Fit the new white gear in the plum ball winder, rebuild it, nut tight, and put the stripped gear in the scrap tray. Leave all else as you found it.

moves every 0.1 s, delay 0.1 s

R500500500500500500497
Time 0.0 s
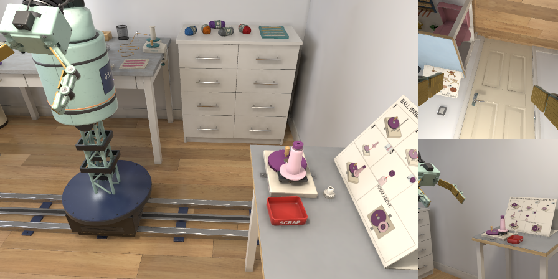C536 R399578389493560420600506496176e399410472

R505501501500501499500
R513502503500503498487
R525504506499506496500
R537505510499509494500
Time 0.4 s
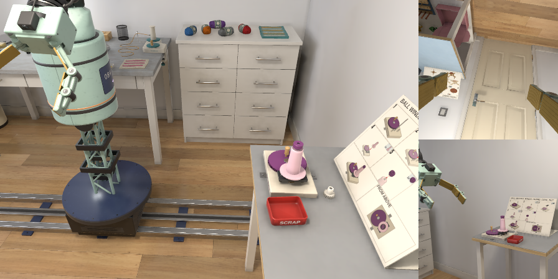C536 R404578390491560420600502491163e405411473

R545507512498511493490
R548507512497512492500
R550507512497513491489
R550507512497513490500
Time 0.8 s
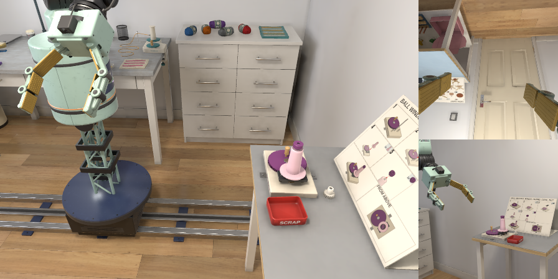C536 R424582395484558420596489473144e426416478

R551507513496514489490
R550508512496515488500
R551508512496515487489
R551507513496516485500
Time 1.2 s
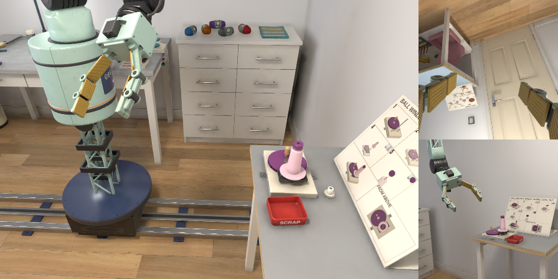C536 R444584400477557421586473456131e441421484

R551507512496517484489
R551507513496518484500
R551508512496519483490
R551508512497519481500
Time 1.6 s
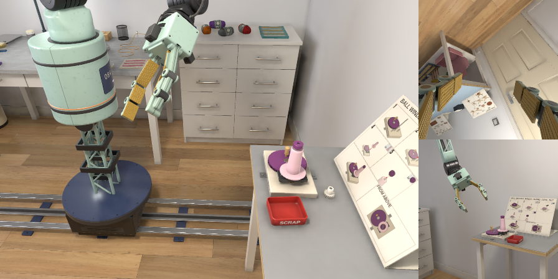C536 R468588406468558425557449436106e460429494

R550508512497520480489
R550507512498521479500
R551508512499521479489
R550507512499521479500
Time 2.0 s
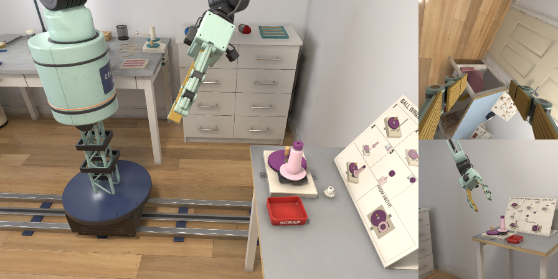C536 R490591412462566435516435426086e469435498

R549507512500522479491
R548507511501522479500
R546507509502521479491
R545508509503521480500
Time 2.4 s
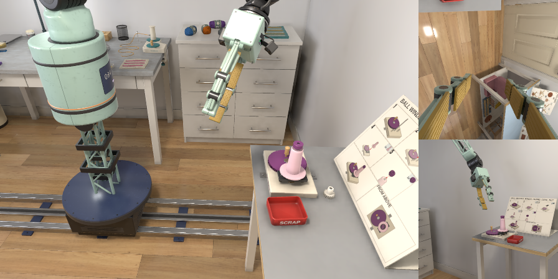C536 R512594418463577448471437428068e475440498

R544507509504521481492
R543506510505520481500
R542506510505520481500
R542506509506520482500
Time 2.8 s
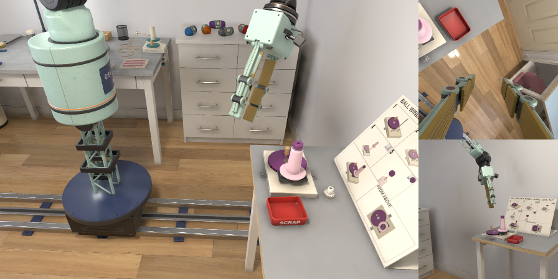C536 R531597423470588463435453441060e478446496

R542507508507520483500
R541507508508520484500
R540506508508520484500
R540506508509520484500
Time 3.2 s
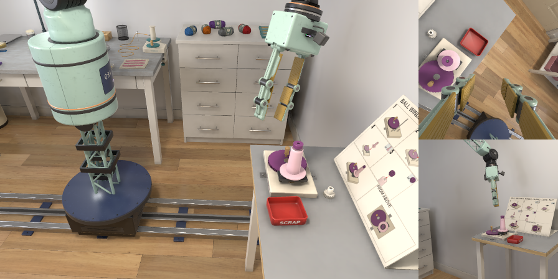C536 R550600428480596480411474462060e481452492

R539506508509520485500
R538506508510519486500
R533506507509516487500
R524504503507512490500
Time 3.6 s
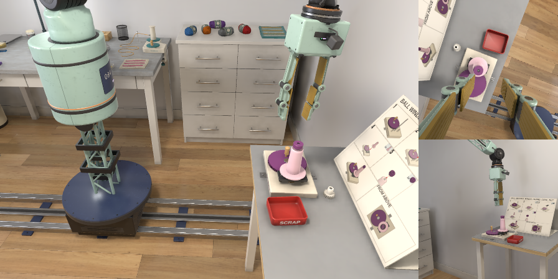C536 R566603432494600495401494487060e483459488

R513502501505507493500
hold
R498501498
hold
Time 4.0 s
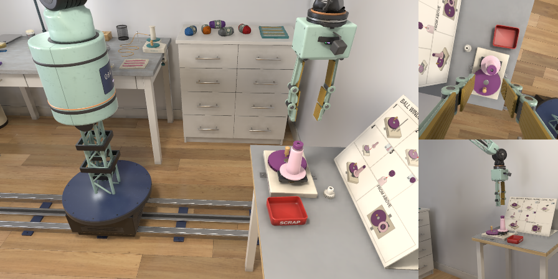C536 R570603432500600500400500494060e483460486

hold
hold
hold
hold
hold
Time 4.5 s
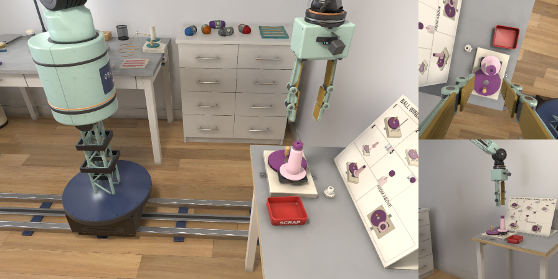C536 R570603432500600500400500493060e483459485

R499505498500505500497
R498512496500512500492
R498522495500521500500
R498529494500528500490
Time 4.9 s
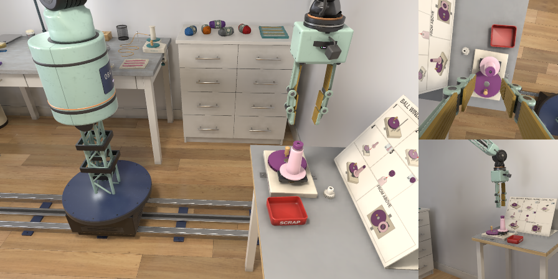C536 R569607431500600500400500506052e483460485

R498532493500532500500
R497532493500533500500
R498526495500527499500
R499520497499520499500
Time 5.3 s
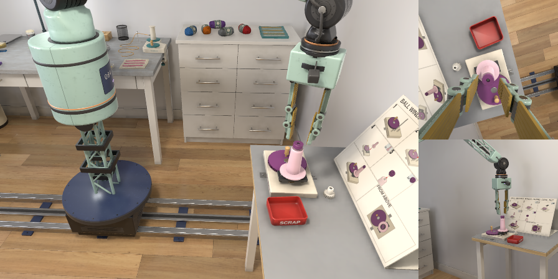C536 R568621428500600501416499554046e486470480

R499513498499515500500
R499509500499510500497
R500505500499505499500
hold
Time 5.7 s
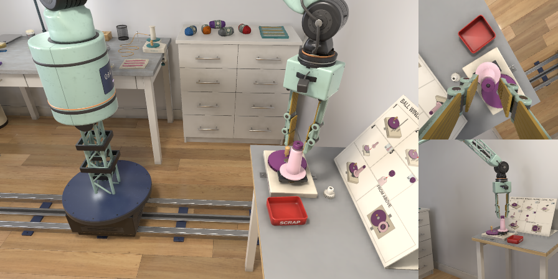C536 R568626428500600500426500567046e487472479

R500500500500500500500
R500499500
hold
hold
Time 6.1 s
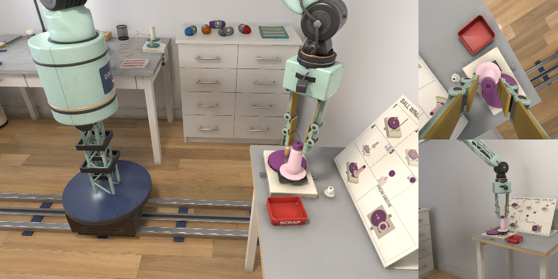C536 R568626428500600500426500567043e487472479

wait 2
R500500500500500500460
R500500500500500500460
R500500500500500500460
R500500500500500500461
hold
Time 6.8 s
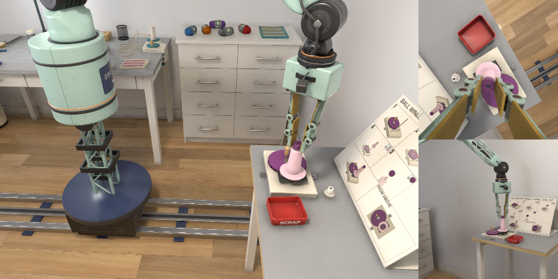C536 R568626428500600500426500567028e487472480

hold
R500500500500497500500
R500500500500483500500
R500500500500467500500
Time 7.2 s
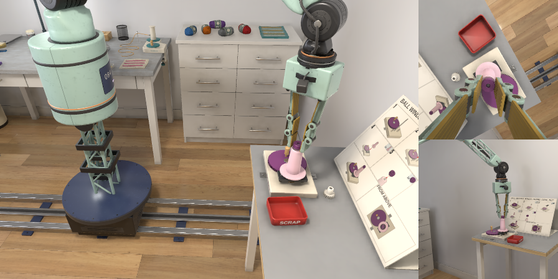C536 R568626428500600500419500559028e487472479

R500500500500460500500
R500500500500460500500
R500500500500460500500
R499500500500459500500
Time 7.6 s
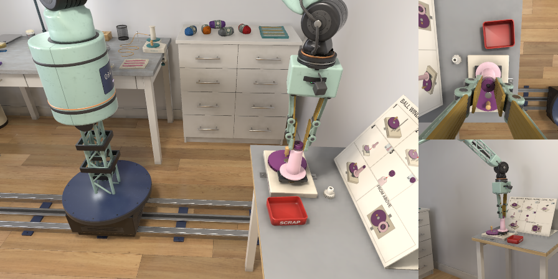C536 R568626428500600500401500510028e487472479

R499500500500459500500
R499500500500460500500
R499500500500460500500
R499500500500459500500
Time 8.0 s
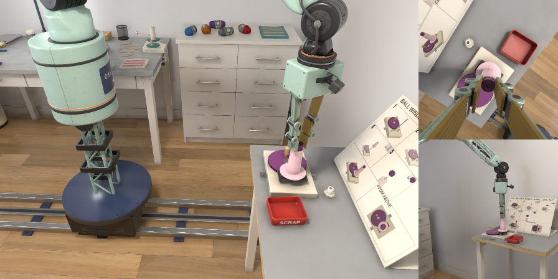C536 R569626428500600500417500444028e487472479

R499500500500459500500
R499500500500460500500
R499500500500460500500
R499500500499460500500
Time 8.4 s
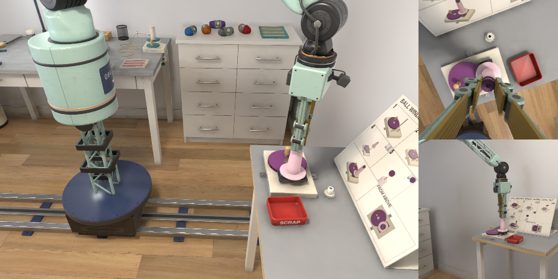C536 R569626428501600500457501410028e487472479

R499500500499459500500
R498500500499459501500
R498500499500460501500
R498500499500460501500
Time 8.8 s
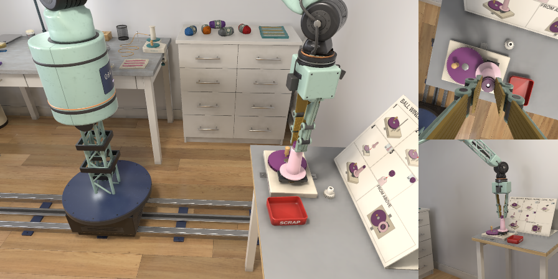C536 R569626428500600500525500403028e487472479

R499500499500459500500
R499499499499459500500
R499499499499460500500
R499499499499460500500
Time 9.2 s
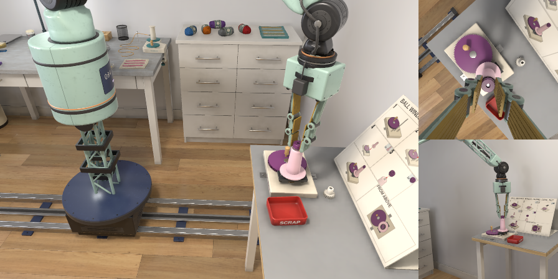C536 R569626428500600500577500436028e487472479

R499499499499459500500
R499499499499459500500
R499499498500460500500
R499499498500460500500
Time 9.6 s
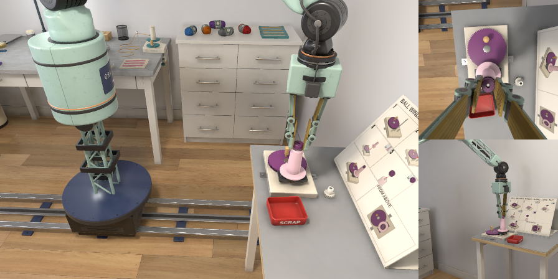C536 R568626428500600500599500484028e487472480

R499499498499459500500
R500499499499459499500
R500499499499460500500
R500499498500462500510
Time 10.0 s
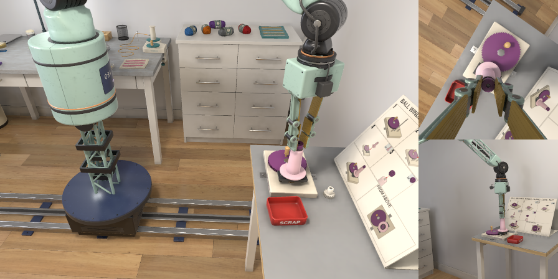C536 R568626428500600500586500551028e487472480

R500499498500477500500
R500499498500492500500
hold
R500501501500503500500
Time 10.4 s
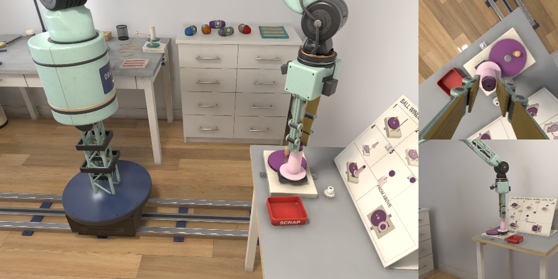C536 R568625428500600500573500568038e487472479

R500501500500518500500
R500500500500533500500
R500499500500539500500
R500500500500540500500
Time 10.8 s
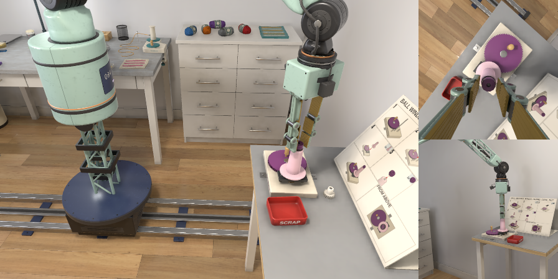C536 R568625428500600500594500534038e487472479

R500500500500540500500
R500500500500540500500
R500500500500540500500
R500500500500540500500
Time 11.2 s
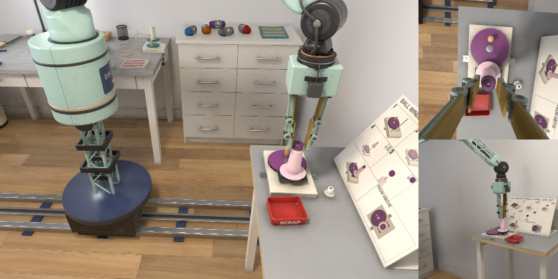C536 R568625428500600500598500481038e487472479

R500500500500540500500
R500499500500540500500
R500500500500540501500
R500500500500540501500
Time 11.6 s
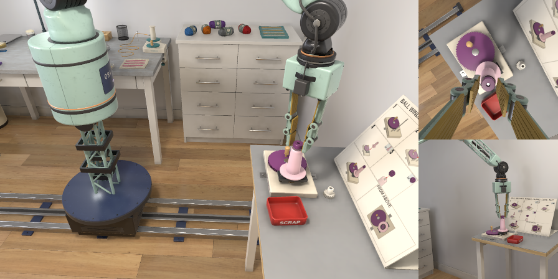C536 R568625428500600500564500423038e487472479

R500500500500540500500
R500500500500540500500
R500500500500540500500
R501501500500540500500
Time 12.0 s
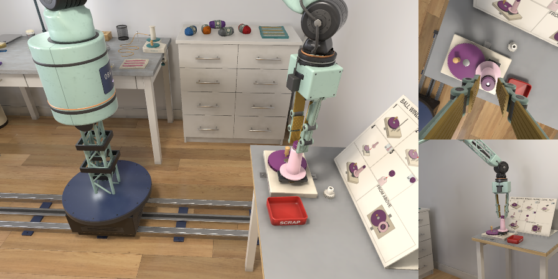C536 R568625428500600500516500401038e487472479

R500500500500540500500
R500500500500540500500
R500500500500540500500
R500500500500540500500
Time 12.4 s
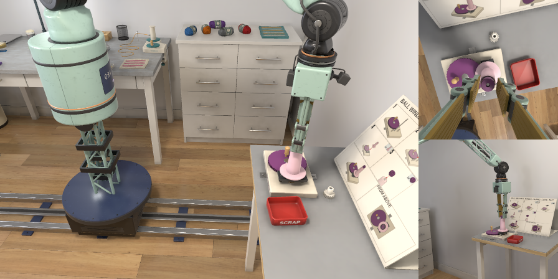C536 R568625428500600500450500414038e487472480

R500500500500540500500
R500500500500540500500
R500500500500539500500
R500500500500540500500
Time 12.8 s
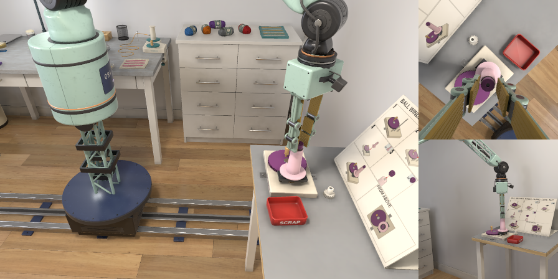C536 R568625428500600500409500458038e487472480

R500500500500540500500
R500500500500540500500
R500500500500540500500
R500500500500540500500
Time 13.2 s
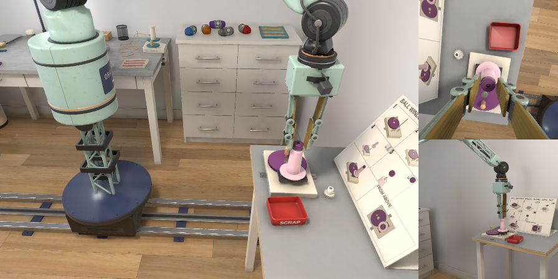C536 R568625428500600500402500518038e487472480

R500500500500540500500
R500500500500539500500
R500500500500539500500
R500500500500540500500
